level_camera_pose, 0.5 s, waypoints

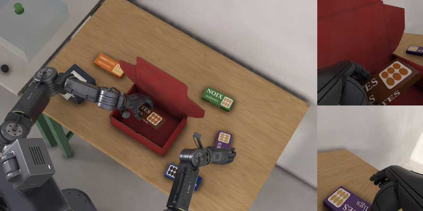R 270 1822 636, 17 86 49, 98 -10 -16, 81, tips 13 -8 104, 18 87 105, 3 87 105, -10 87 102, -23 86 87. L -27 1786 775, 33 91 -26, -71 5 -71, 50, tips 13 -8 105, 18 -71 106, 3 -70 105, -10 -69 102, -23 -69 92. Base. Camera 1905, 1 91 41, 100 -1 0
R568955409517586549598490484081t500500500i500500500m500500500r500500500l500500500 L493947444533591474429505429050t500500500i500500500m500500500r500500500l500500500 B500500500

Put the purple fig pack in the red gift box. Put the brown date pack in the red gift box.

R568959411517591538596494472081t500501500i500499500m500499500l500499500 L499970446521598493442507419035t500487499i500506500m500502499r500502500l500501500
